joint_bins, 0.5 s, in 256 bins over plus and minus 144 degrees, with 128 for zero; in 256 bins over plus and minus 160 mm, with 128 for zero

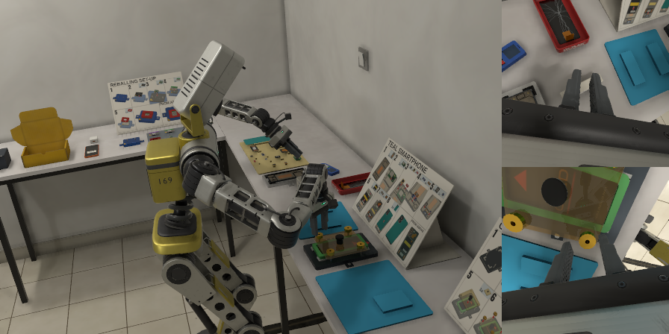R joints 62 39 -68 108 -110 99 117, 414 -149 855, 0 0 -100, -81 -59 -1, 38. L joints 17 91 -26 132 -110 39 22, 425 277 948, 63 -33 -70, -47 -88 0, 14. Torso joints 378. Base. Camera 120 -1704 1835, 5 91 -42, 99 -10 -10

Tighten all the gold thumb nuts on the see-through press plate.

127 128 126 128 126 126 123 88 128 128 128 128 128 128 128 33 128 128 128 128
